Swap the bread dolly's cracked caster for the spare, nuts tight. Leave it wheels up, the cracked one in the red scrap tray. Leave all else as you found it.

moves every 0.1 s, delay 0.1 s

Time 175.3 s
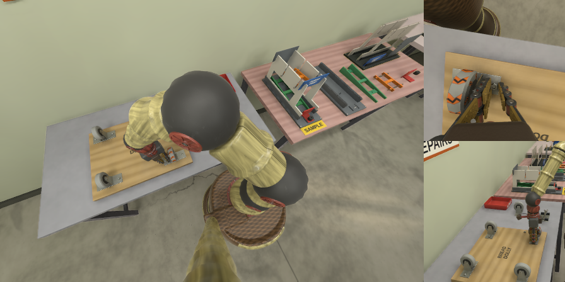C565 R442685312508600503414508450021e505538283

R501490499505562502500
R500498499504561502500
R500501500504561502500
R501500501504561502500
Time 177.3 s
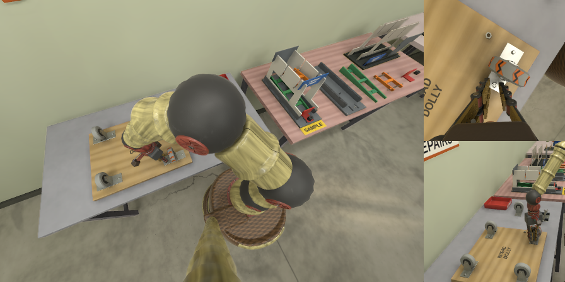C565 R441682313507600504575497434021e506539283

R501499499503544502500
R501498499502527502500
hold
R501498499500502500500
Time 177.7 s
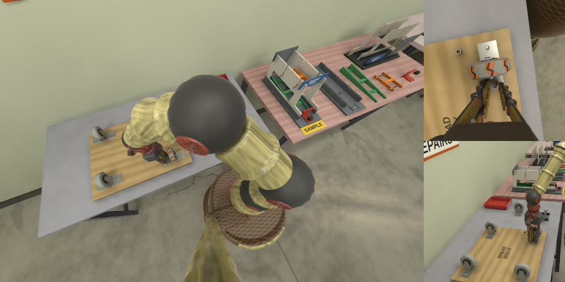C565 R441683313507600504523502403021e506539282

hold
hold
R501498500499482499500
R501498500498464499500
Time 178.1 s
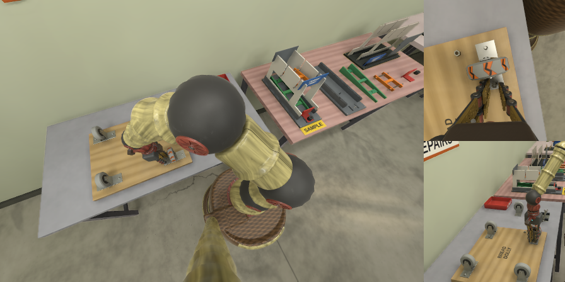C565 R441683313508600503521502402021e506539282

R501498499497456499500
R502499499497459498500
R502503499498474499500
R501507500499490500479
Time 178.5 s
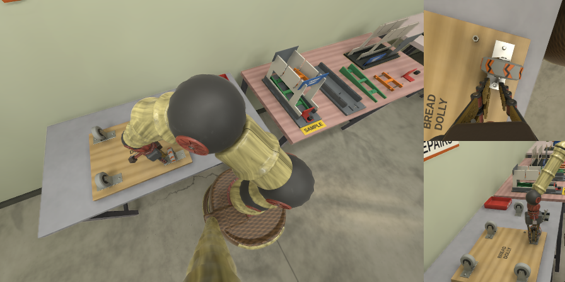C565 R441683313508600504569497428021e505539283

R501506500
hold
hold
hold
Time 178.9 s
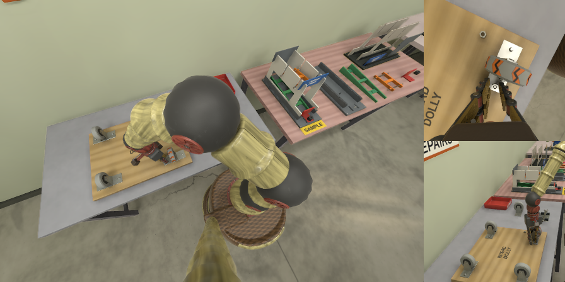C565 R441685313508600503575496434020e504540283

hold
hold
hold
hold
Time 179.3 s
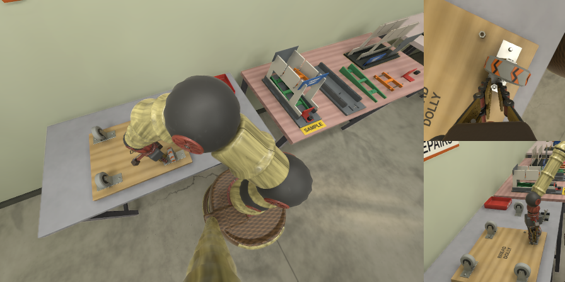C565 R441685313508600503575496434013e504540283

hold
R501497500500497500500
R501497500499482500500
R501497500498465499500
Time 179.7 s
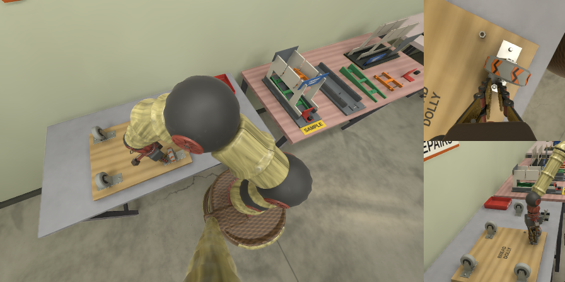C565 R441685313508600503576496435012e504540283

R501497500497451498500
R500497500496443497500
R500497500496439497500
R500497500496438497500
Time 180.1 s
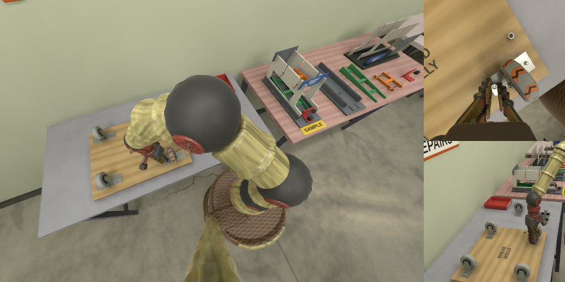C565 R441685313507600504599493493012e504540283

R500497500496438497500
R500497500496439497500
R500497499496439497500
R500497499496438497500
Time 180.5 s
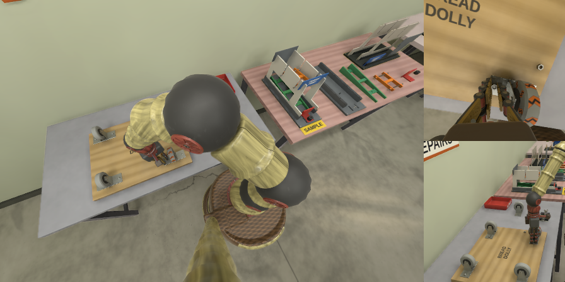C565 R441685313507600504569492572012e504540283

R500497499495438497500
R501497499495438497500
R501497499495439497500
R501497499495439497500
